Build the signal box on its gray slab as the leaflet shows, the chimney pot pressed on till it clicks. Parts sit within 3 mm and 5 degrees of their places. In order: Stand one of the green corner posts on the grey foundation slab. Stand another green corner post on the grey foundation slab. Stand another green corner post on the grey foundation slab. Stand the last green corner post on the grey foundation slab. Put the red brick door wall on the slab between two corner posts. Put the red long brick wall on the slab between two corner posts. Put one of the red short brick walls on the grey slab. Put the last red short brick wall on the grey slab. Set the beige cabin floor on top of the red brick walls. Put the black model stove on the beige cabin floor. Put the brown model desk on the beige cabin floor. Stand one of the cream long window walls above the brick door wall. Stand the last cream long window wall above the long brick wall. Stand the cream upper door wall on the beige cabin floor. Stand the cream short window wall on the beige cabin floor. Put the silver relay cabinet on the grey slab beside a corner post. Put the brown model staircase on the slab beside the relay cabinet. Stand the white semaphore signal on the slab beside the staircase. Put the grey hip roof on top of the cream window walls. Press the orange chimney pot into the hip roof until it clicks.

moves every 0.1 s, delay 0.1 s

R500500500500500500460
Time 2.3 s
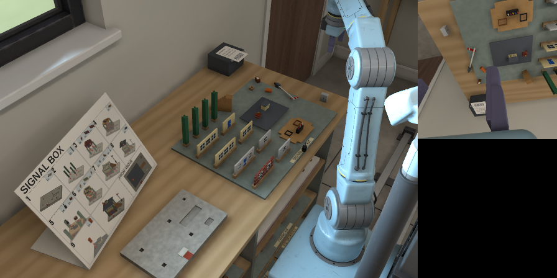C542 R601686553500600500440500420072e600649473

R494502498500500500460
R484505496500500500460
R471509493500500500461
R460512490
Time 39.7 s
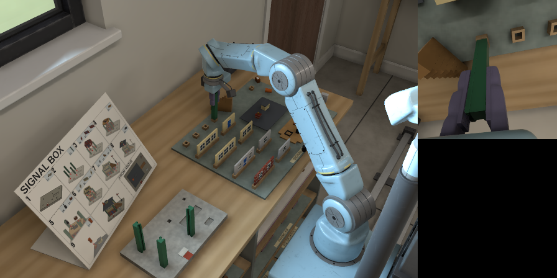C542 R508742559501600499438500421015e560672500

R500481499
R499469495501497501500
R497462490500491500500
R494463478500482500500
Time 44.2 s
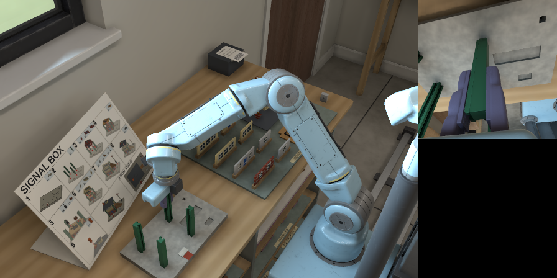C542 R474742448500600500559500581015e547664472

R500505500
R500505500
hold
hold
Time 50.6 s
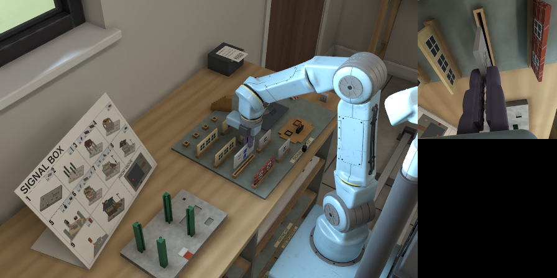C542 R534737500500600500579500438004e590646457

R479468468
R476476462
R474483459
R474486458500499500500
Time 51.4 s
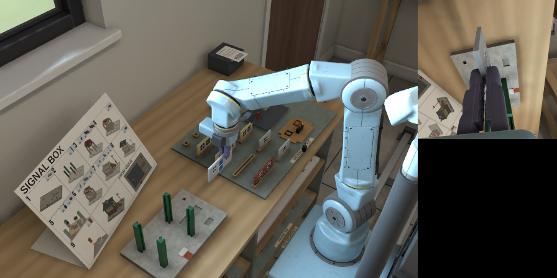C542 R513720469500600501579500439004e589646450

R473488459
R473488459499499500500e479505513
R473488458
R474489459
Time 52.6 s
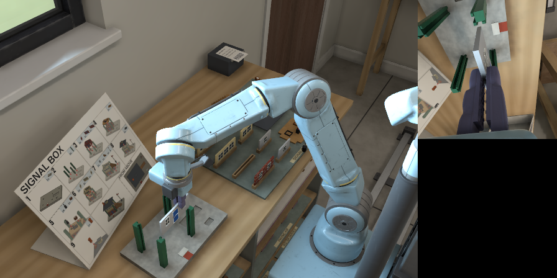C542 R484719426501600501581500441004e558655457

hold
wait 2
R500501500
R500503500
R500504500
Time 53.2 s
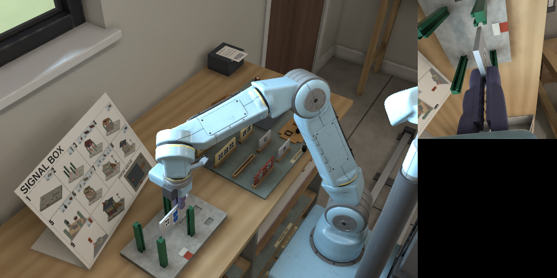C542 R484720426501600501581500441004e558655457

R500504500
R500504501
R500504501
R500504500
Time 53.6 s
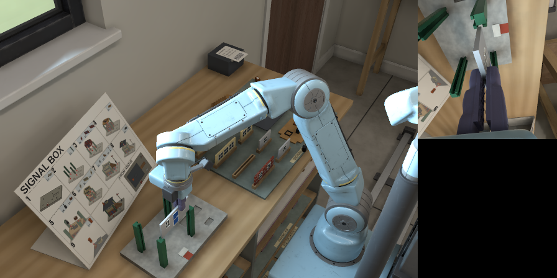C542 R484721426501600501581500441004e557655457

R500505499
hold
R500501500
hold
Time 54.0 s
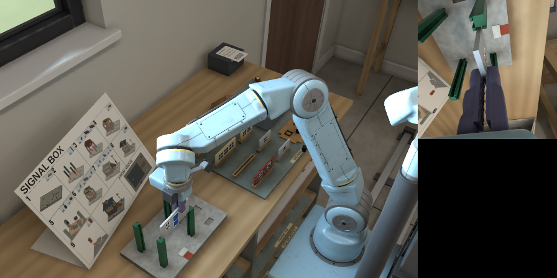C542 R484723426501600501581500441004e557656458

hold
R500508500
R500516500
R500520500
R501521500
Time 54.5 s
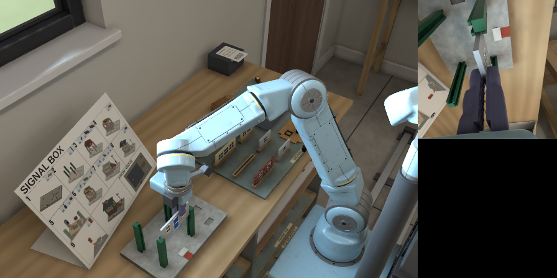C542 R484727426501600501581500441004e556656458

R500522500
R500523500
R500522500
R500521500
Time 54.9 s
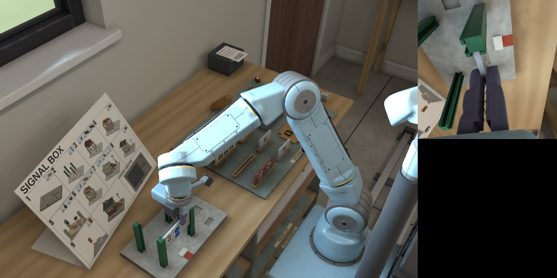C542 R484738426501600501581500441004e552658459

R500522500
R500522500
R500518500e492505505
R501514500
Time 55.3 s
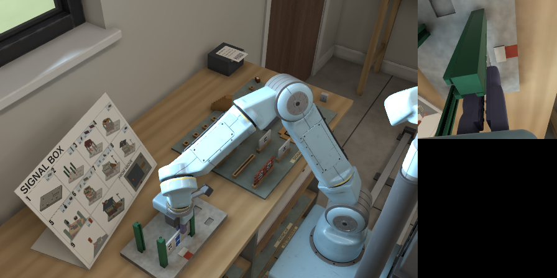C542 R484747426501600501581500441004e549660460

R500510500
R500506500
R500503500
hold
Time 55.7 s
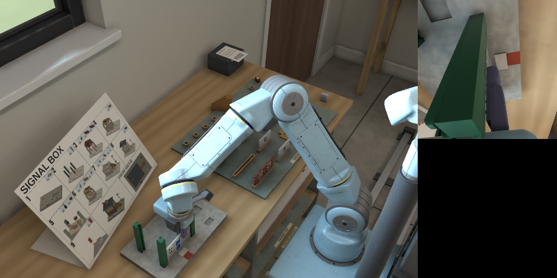C542 R484750426501600501581500441004e547662461

R500501500
hold
R500501500500500500510
R500501500500500500507
hold
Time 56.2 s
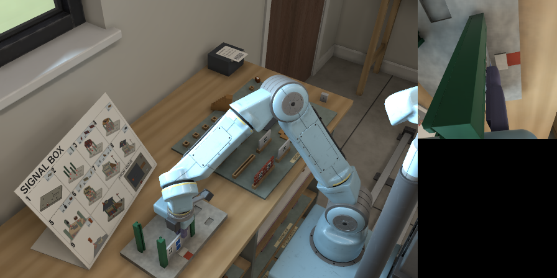C542 R484751426501600501581500441016e547662461

hold
hold
R501499499
hold
hold
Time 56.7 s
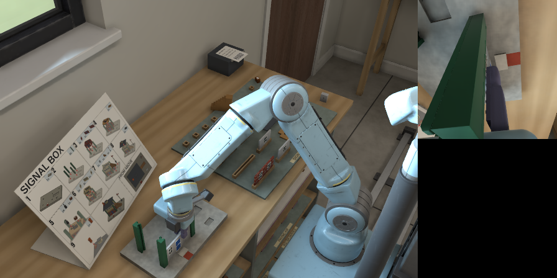C542 R485751426501600501581500441013e547662461

R501500500
hold
R500500500
R499499500
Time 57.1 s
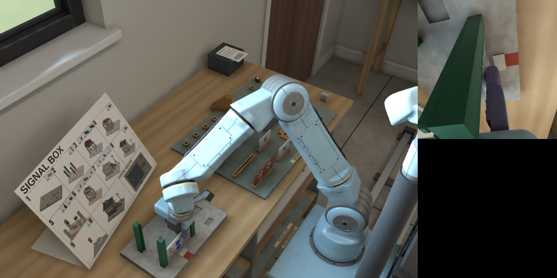C542 R485750426501600501581500441013e547661461

R500491500
R501480500
R501466501
R501456503
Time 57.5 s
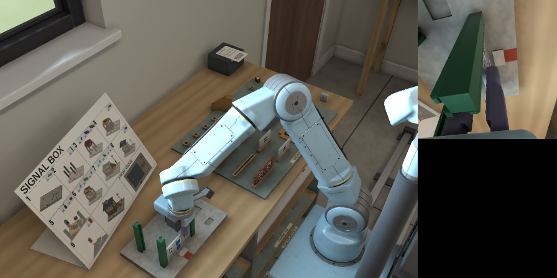C542 R485745426501600501581500441013e551659460

R505450506
R509449509
R514451514
R519455520
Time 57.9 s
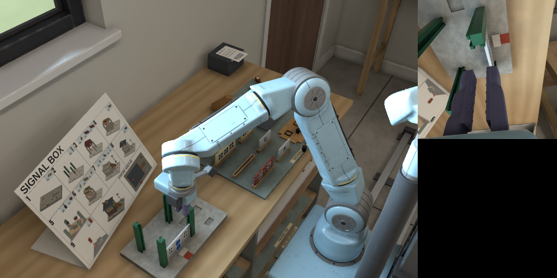C542 R488723429500600501581500441013e563653458

R526464527500501500500
R532474532
R536485536
R536495538
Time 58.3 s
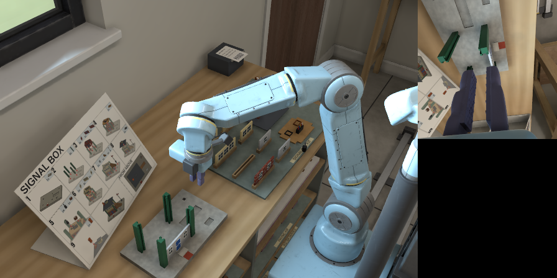C542 R498709439500600500580500440013e578648454

R536504538
R537509538
R536514538
R535517537
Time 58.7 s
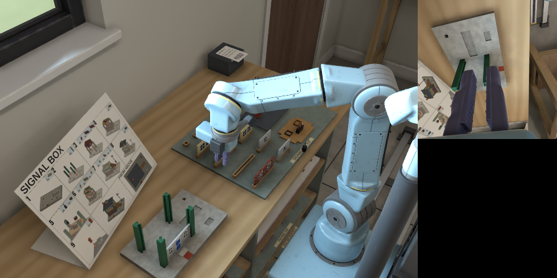C542 R515710455500600500580500440013e594645443

R535519536
R535521536500501500500
R534523536
R533524535
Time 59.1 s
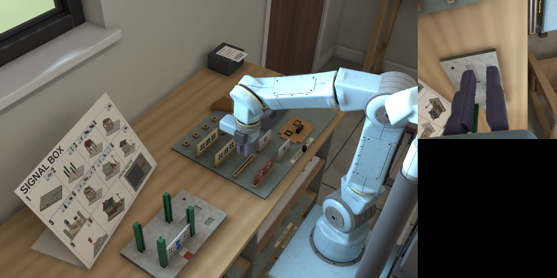C542 R532720473499600499579500439013e601645436

R533526534501500499500
R532528533
R527534528
R521538521500501500500
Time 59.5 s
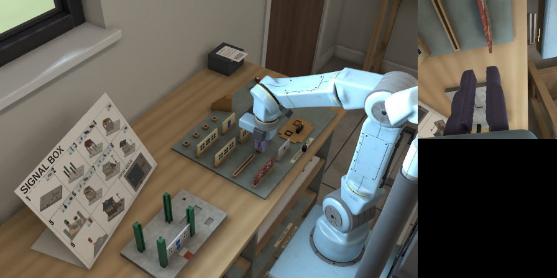C542 R545730486500600500579500439013e601645437

R512533512
R505524505
R501512501
hold
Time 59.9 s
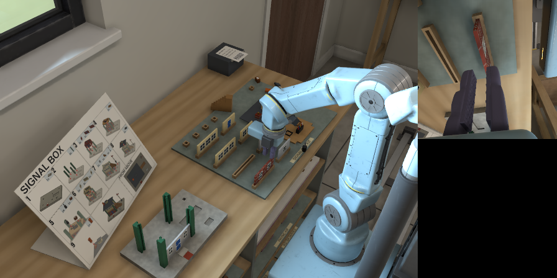C542 R551743491500600499579500438013e597645445

hold
hold
hold
R499508500
